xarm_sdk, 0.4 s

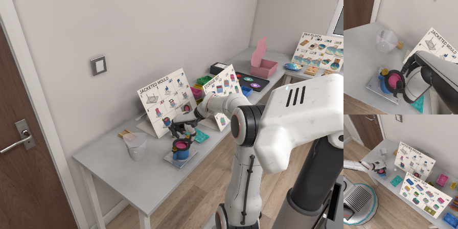R 479 -292 105, 0 0 -100, 100 -1 0, 13, tips 25 42 155, 25 91 156, 9 62 105, -14 57 94, -31 55 85. Base. Camera -31 475 879, 50 -66 -56, -80 -61 1
arm.set_servo_cartesian([479.0, -291.8, 105.5, 179.8, -0.1, 89.3])
arm.set_gripper_position(81)
arm.move_thumb(24.9, 42.3, 154.7)
arm.move_index(24.7, 91.3, 156.0)
arm.move_middle(9.2, 61.9, 105.3)
arm.move_ring(-14.1, 57.1, 93.9)
arm.move_little(-30.6, 55.2, 84.6)
base.move(0.0, 0.0, 0.0)

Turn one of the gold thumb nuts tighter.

arm.set_servo_cartesian([477.5, -329.7, 82.9, 179.9, 0.1, 89.2])
arm.set_gripper_position(80)
arm.move_thumb(24.7, 42.1, 154.9)
arm.move_index(24.6, 91.4, 155.9)
arm.move_middle(9.1, 62.3, 104.7)
arm.move_ring(-14.2, 57.4, 93.2)
arm.move_little(-29.8, 55.3, 84.1)
base.move(0.0, 0.1, 0.0)
